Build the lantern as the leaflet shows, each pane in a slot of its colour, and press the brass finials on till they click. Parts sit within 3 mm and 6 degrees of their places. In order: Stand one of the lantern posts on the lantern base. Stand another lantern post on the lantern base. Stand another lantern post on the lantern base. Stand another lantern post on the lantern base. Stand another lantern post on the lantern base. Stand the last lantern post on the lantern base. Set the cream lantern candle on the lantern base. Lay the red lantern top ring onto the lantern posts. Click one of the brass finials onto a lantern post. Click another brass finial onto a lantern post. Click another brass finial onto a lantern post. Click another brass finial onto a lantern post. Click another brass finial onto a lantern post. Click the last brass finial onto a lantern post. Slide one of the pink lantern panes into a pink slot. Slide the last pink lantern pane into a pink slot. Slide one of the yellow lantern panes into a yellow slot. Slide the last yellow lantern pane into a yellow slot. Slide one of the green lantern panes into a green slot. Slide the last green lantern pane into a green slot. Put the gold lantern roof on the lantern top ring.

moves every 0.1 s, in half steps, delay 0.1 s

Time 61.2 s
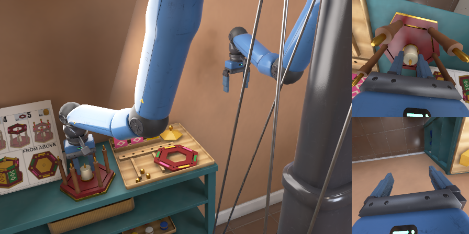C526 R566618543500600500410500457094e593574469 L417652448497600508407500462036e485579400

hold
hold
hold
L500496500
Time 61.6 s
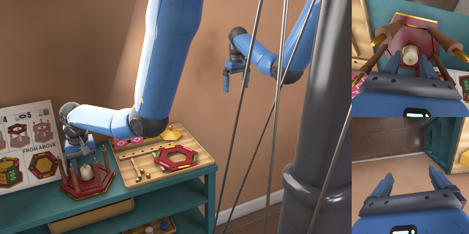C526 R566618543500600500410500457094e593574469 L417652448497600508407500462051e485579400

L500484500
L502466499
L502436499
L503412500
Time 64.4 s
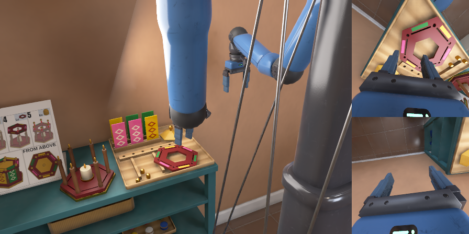C526 R566618543500600500410500457094e593574469 L506650489490600498439492421059e509579411

hold
hold
hold
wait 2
L500514500499500498500
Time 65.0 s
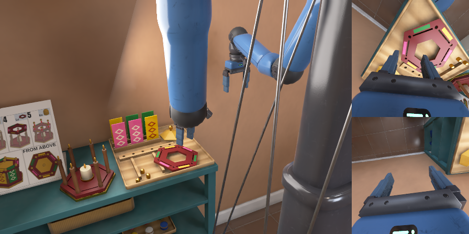C526 R566618543500600500410500457094e593574469 L506651489490600498439492421059e510579411

L501530502
L500540503
L500542503500500497500
L500534500
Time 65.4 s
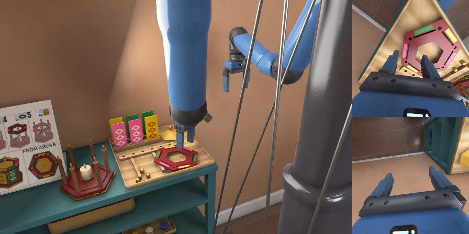C526 R566618543500600500410500457094e593574469 L506656489491600497439492421059e510578414

L502524499500500500500
L500514500
L500506500
L500502500
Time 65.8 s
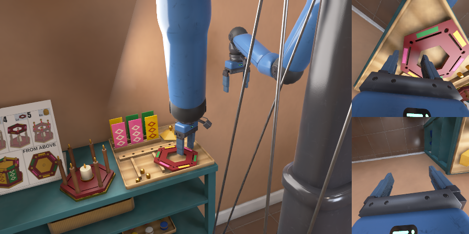C526 R566618543500600500410500457094e593574469 L506662489492600497439492421059e510578416

hold
hold
L500500500500500500460
L500500500500500500460
L500500500500500500460
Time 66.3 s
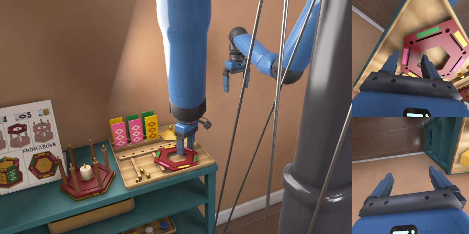C526 R566618543500600500410500457094e593574469 L506663490492600497439493421059e510578416

L500500500500500500460
L500500500500500500460
L500500500500500500490
L500500500500500500490
L502500499500500500490
hold
L499500498
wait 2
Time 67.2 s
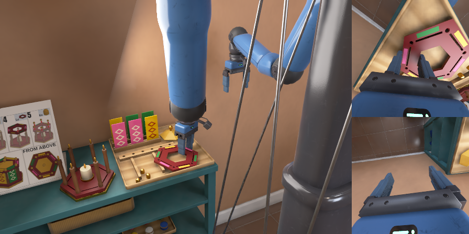C526 R566618543500600500410500457094e593574469 L506663490492600497439493421043e510578416

hold
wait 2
L500484500
L499462498
L492434496
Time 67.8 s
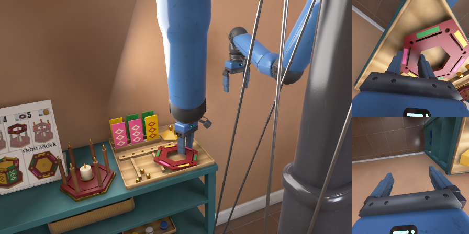C526 R566618543500600500410500457094e593574469 L506660490492600497439493421043e510578415

L481412492500500500500
L462408485
L443416477499500498500
L426432472500500497500
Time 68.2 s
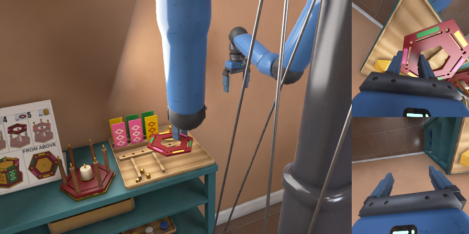C526 R566618543500600500410500457094e593574469 L500642487492600498439494421043e508580409

L412448468
L404462464499500498500
L401474464499500498500
L400480463500500497500
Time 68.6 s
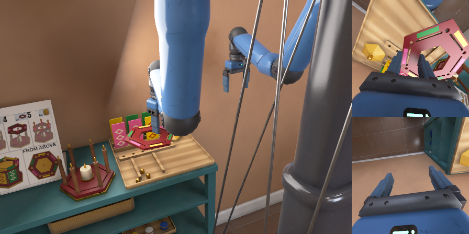C526 R566618543500600500410500457094e593574469 L481632480495600498439495421043e504581404

L400480463
L400480463500500500500
L399480464502498499500
L399482464500498497500
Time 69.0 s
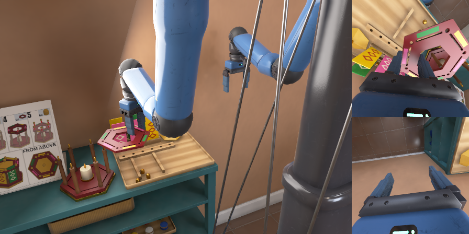C526 R566618543500600500410500457094e593574469 L459627472497600499439498421043e500581403

L401484464
L401486464500500500500
L407492465502500499500
L425498471
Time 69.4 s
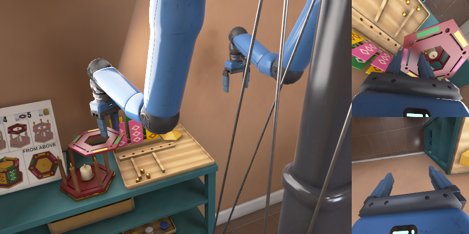C526 R566618543500600500410500457094e593574469 L437624464499600500439500421043e492579405

L445504480499500498500
L467512488
L482514494
L495512497
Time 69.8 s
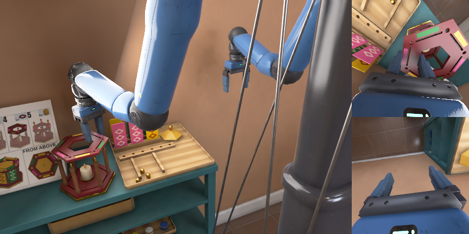C526 R566618543500600500410500457094e593574469 L427626460501600500439500421043e485577407

L499506498
L502504499
hold
hold
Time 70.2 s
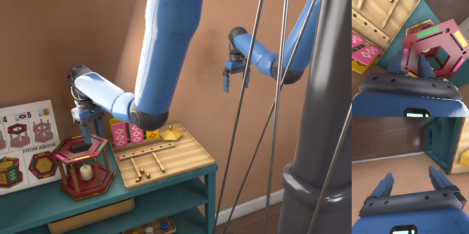C526 R566618543500600500410500457094e593574469 L426628460500600500439500421043e485577406

hold
L500498500
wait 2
L500506500
L500514500
L500518500
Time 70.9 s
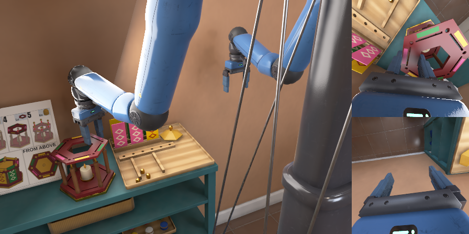C526 R566618543500600500410500457094e593574469 L426628460500600500439500421043e485577406

L500520500
L500520500
L500518500
L502510499
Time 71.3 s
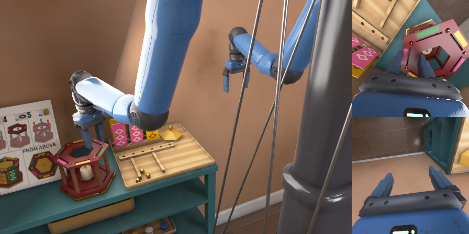C526 R566618543500600500410500457094e593574469 L426633460500600500439500421043e485577406

hold
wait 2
L500502500500500500517
hold
hold
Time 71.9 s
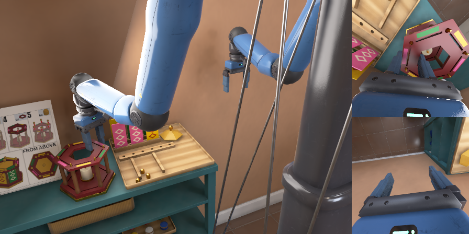C526 R566618543500600500410500457094e593574469 L426634460500600500439500421043e485577406

hold
hold
hold
L500498500
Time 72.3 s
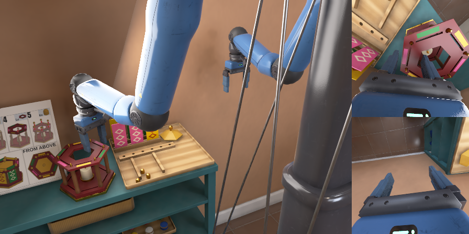C526 R566618543500600500410500457094e593574469 L426634460500600500439500421060e485577406

hold
L500490500
L500476500
L507468499500494500500
L523466500500482500500
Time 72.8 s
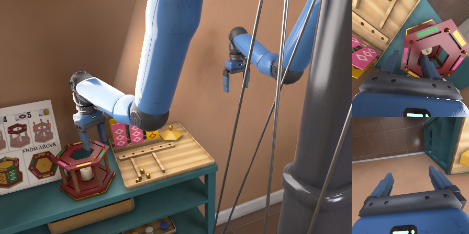C526 R566618543500600500410500457094e593574469 L426632460500600500439500421060e485577406

L536472499500474500463
L546484499500468500500
L550496498500464500500
L550502498500464500500
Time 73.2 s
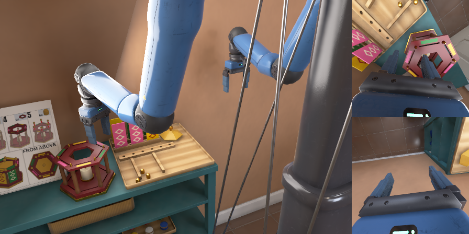C526 R566618543500600500410500457094e593574469 L433626460500600500455500411060e490579404

L548506499500464500500
L548508499500464500500
L548508499500464500500
L550508498500464497500
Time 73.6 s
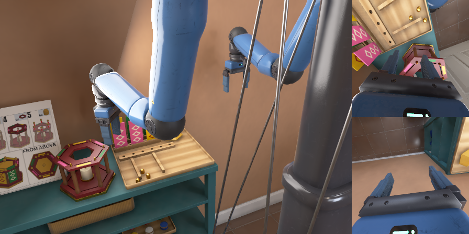C526 R566618543500600500410500457094e593574469 L444627460499600500481500402052e496581400

L550508498502464499500
L550510498500462500500
L550520498500462500500
L548532499500464500500
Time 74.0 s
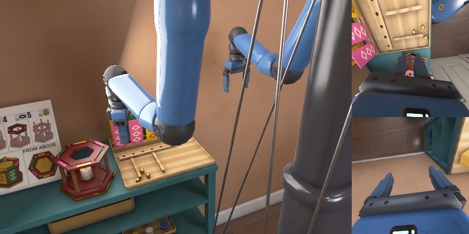C526 R566618543500600500410500457094e593574469 L455629459500600500509500400023e502582395

L543550499500468500500
L537572498502472499500
L527578499502480499500
L514566499500490500500
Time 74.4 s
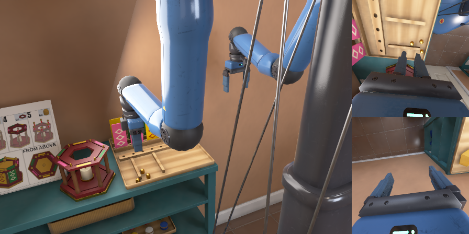C526 R566618543500600500410500457094e593574469 L465641459500600500534500406023e506583390

L504546499
L500532500
L500520500
L500510500
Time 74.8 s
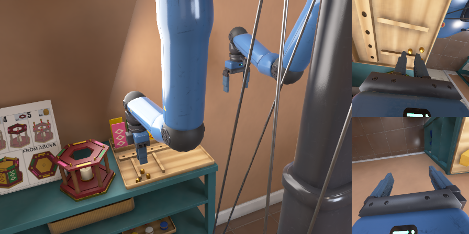C526 R566618543500600500410500457094e593574469 L467652459500600500538500407023e506583390

L500504500
L500502500
hold
hold
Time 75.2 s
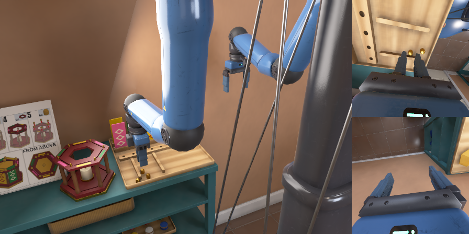C526 R566618543500600500410500457094e593574469 L467654459500600500538500407023e506583390

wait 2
L502512499
L502526499
L503534500
L503534500
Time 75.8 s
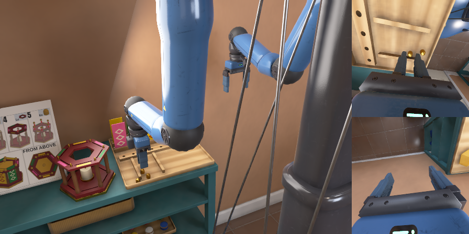C526 R566618543500600500410500457094e593574469 L467657459500600500538500407023e506583391

L502528499
L500520500
L500512500
L500506500
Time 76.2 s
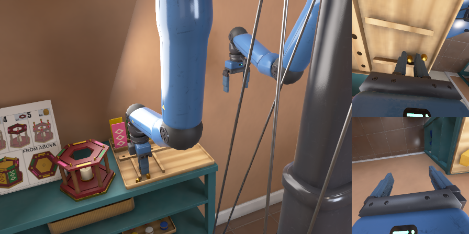C526 R566618543500600500410500457094e593574469 L467663459500600500538500407023e505583392

hold
hold
L500500500500498500477
hold
hold
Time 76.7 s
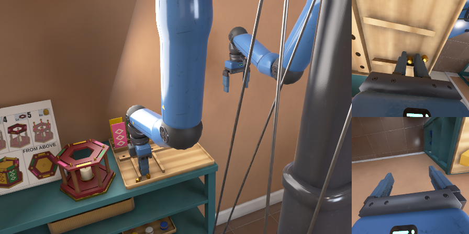C526 R566618543500600500410500457094e593574469 L467664459500600500538500408023e505583392

hold
hold
hold
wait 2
L499484498
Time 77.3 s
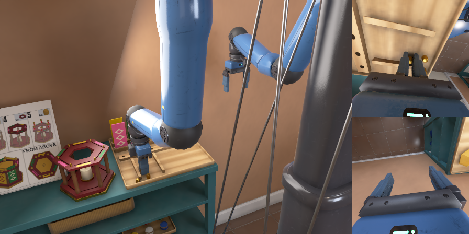C526 R566618543500600500410500457094e593574469 L467664459500600500538500408014e505583392

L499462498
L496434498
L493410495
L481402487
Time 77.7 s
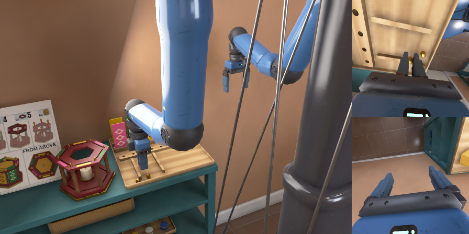C526 R566618543500600500410500457094e593574469 L467656459499600500538500408014e506583390

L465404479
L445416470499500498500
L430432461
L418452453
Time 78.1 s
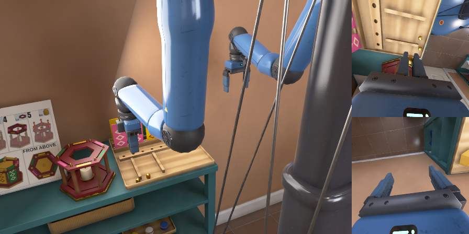C526 R566618543500600500410500457094e593574469 L459635454500600500538500408015e506583389

L410468449
L406480448
L406488445
L407492446
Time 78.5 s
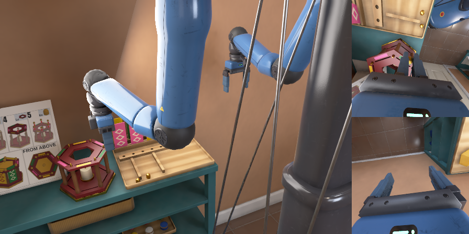C526 R566618543500600500410500457094e593574469 L441627444501600500538500408014e500582392

L413494450
L428496458
L446500469
L462504479
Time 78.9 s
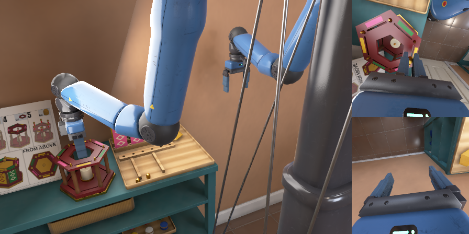C526 R566618543500600500410500457094e593574469 L424626434501600500538500408014e491581395

L477506488
L489506493
L497506497
hold
